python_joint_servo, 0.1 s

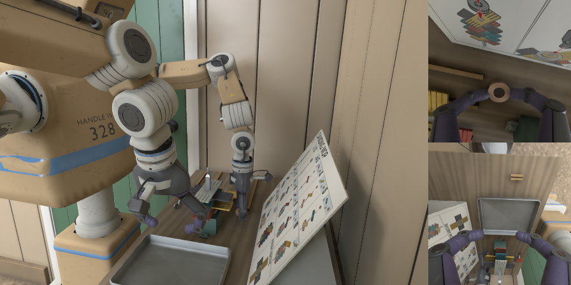R joints 132 43 -125 123 -55 24 -9, 340 -226 171, 0 26 -97, -100 1 0, 52, tips 0 -34 133, 0 34 133. L joints 102 2 -128 84 -53 15 -82, 410 121 5, -1 0 -100, 25 -97 0, 30, tips 0 23 129, 0 -24 130. Torso joints 506. Base. Camera 522 -631 465, -24 93 -29, 97 25 0
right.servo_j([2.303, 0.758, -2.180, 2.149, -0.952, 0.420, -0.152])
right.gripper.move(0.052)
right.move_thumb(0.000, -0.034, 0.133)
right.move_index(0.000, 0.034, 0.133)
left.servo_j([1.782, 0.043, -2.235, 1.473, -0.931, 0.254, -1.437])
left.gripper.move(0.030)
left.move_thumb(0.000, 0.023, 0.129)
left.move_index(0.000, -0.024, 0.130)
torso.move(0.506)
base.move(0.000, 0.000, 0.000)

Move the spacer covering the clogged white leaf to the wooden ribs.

right.servo_j([2.302, 0.757, -2.181, 2.148, -0.952, 0.419, -0.153])
right.move_thumb(0.000, -0.034, 0.134)
left.servo_j([1.763, 0.038, -2.243, 1.461, -0.920, 0.239, -1.441])
left.gripper.move(0.016)
left.move_thumb(0.000, 0.019, 0.127)
left.move_index(0.000, -0.017, 0.127)
